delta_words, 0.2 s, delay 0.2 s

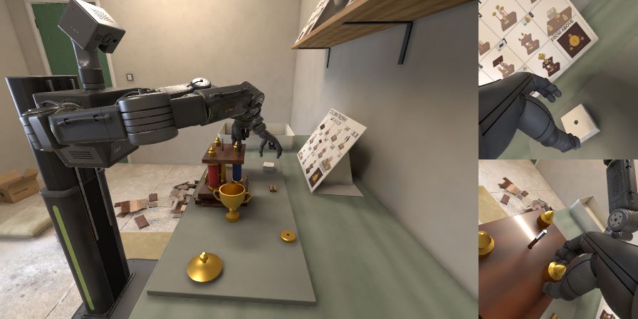R -6 246 726, 0 100 -2, -21 2 98, 28, tips 12 20 105, 20 60 105, 5 60 105, -8 34 56, -18 33 50. L 140 358 940, -2 100 -8, -97 0 23, 63, tips 12 -1 105, 20 -77 105, 5 -77 106, -8 -34 56, -18 -33 50. Base. Camera 440, 0 37 93, 100 0 0

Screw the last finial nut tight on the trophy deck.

R left 1 away 2 tipaway 1 ccw 3 close 22t501511498i499490499m500493500r500500499l500500500 L away 1 close 1t500500500i500500500m500501500r500500499l501500500 B500500500
